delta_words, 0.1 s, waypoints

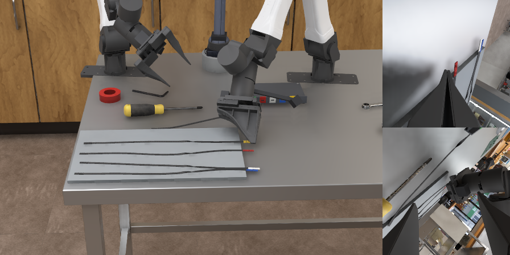R -43 673 1514, 70 47 -53, 69 -63 35, 75. L 139 744 1289, -18 61 -77, -16 -79 -59, 1. Camera 754, 0 48 88, 100 1 0

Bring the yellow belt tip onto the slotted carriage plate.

R right 0 L right 36 up 11 away 3 tipaway 15 ccw 14 tipright 1 close 1
